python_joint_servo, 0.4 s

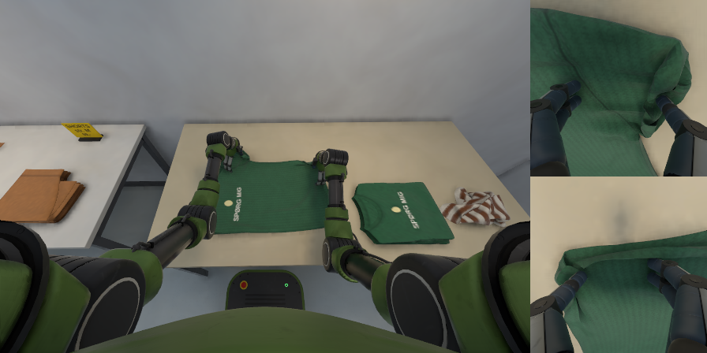R joints 6 13 91 8 -64 167, 613 -261 819, 0 0 -100, -99 -10 0, 85, tips 0 -54 145, 12 47 147, -12 48 147. L joints -3 28 68 18 -60 152, 699 160 817, 0 0 -100, 89 -46 0, 105, tips 0 62 145, 12 -59 146, -12 -60 146. Torso joints 614. Base. Head 0 57. Camera 103 0 1606, 54 0 -84, 0 -100 0
right.servo_j([0.102, 0.227, 1.580, 0.147, -1.118, 2.917])
right.gripper.move(0.085)
right.move_thumb(0.000, -0.054, 0.145)
right.move_index(0.012, 0.047, 0.147)
right.move_middle(-0.012, 0.048, 0.147)
left.servo_j([-0.051, 0.493, 1.182, 0.312, -1.042, 2.649])
left.gripper.move(0.105)
left.move_thumb(0.000, 0.062, 0.145)
left.move_index(0.012, -0.059, 0.146)
left.move_middle(-0.012, -0.060, 0.146)
torso.move(0.614)
base.move(0.000, 0.000, 0.000)
head.move(0.001, 1.002)

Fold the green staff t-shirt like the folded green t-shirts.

right.servo_j([0.098, 0.246, 1.550, 0.144, -1.111, 2.920])
right.gripper.move(0.100)
right.move_thumb(0.000, -0.060, 0.146)
right.move_index(0.012, 0.058, 0.147)
right.move_middle(-0.012, 0.057, 0.147)
left.servo_j([-0.057, 0.519, 1.134, 0.310, -1.023, 2.649])
left.gripper.move(0.118)
left.move_thumb(0.000, 0.069, 0.145)
left.move_index(0.012, -0.066, 0.146)
left.move_middle(-0.012, -0.065, 0.146)
head.move(-0.001, 1.003)
